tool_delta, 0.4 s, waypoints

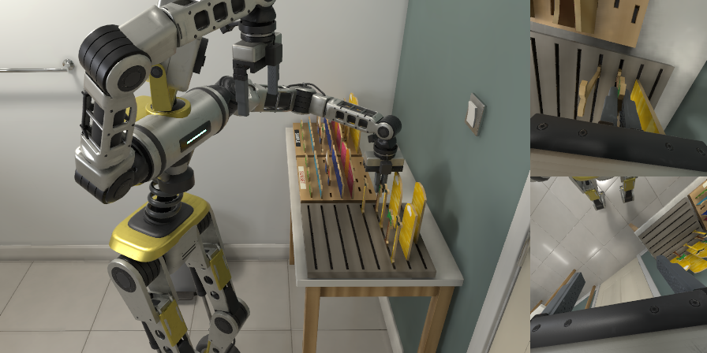R -16 369 874, 0 100 0, 48 0 88, 110. L 348 812 1204, 0 100 0, 100 0 0, 6. Base. Camera 927, -1 54 84, 100 1 0

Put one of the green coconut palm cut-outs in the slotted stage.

R500500500 L503499469500500500495 B500500500
